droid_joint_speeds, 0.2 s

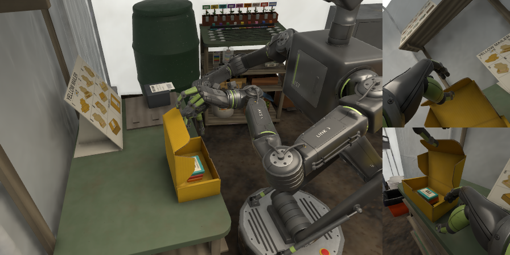R joints 31 52 -45 107 86 -32 3, 467 -105 844, -2 62 -78, 83 44 34, 68, tips 15 5 125, 24 88 125, 6 89 125, -10 40 66, -21 39 60. L joints 70 18 -85 120 -23 -99 81, 516 -6 1029, 84 0 -54, -54 0 -84, 41, tips 14 -19 124, 23 -75 125, 7 -74 125, -10 -40 64, -21 -39 58. Torso joints 361. Base. Camera 639 728 1504, -15 -79 -59, -98 22 -3

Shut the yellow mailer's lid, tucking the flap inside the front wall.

[0.01, 0.00, 0.00, 0.01, 0.00, -0.01, 0.01, 0.45, 0.000, 0.000, 0.000, 0.000, 0.000, 0.000, 0.000, 0.000, 0.000, 0.000, 0.000, 0.000, 0.000, 0.000, 0.000, 0.27, -0.11, 0.80, -0.03, 1.43, -0.13, -0.53, 0.58, 0.000, 0.000, 0.000, 0.000, 0.000, 0.000, 0.000, 0.000, 0.000, 0.000, -0.002, 0.005, 0.000, 0.000, 0.000, -0.004, 0.000, 0.000, 0.00]
